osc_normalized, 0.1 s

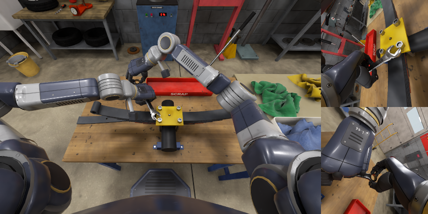R 537 116 222, 19 20 -96, -24 96 15, 20, tips 15 28 124, 24 64 125, 6 62 125, -10 43 56, -22 41 51. L 447 69 170, 24 11 -96, -47 88 -1, 0, tips 18 -42 106, 19 -53 107, 6 -45 63, -10 -43 56, -22 -42 51. Base. Head 0 56. Camera 106 1 643, 56 0 -83, 0 -100 0

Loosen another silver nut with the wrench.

[0.008, 0.009, 0.042, 0.000, 0.000, 0.000, 0.88, 0.000, 0.000, 0.000, 0.000, 0.000, 0.000, 0.000, 0.000, 0.000, 0.000, 0.000, 0.000, 0.000, 0.000, 0.000, 0.008, 0.007, 0.047, 0.000, 0.000, 0.000, 1.00, 0.000, 0.000, 0.000, 0.000, 0.000, 0.000, 0.000, 0.000, 0.000, 0.000, 0.000, 0.000, 0.000, 0.000, 0.000, 0.000, 0.000, 0.000, 0.000, 0.000]
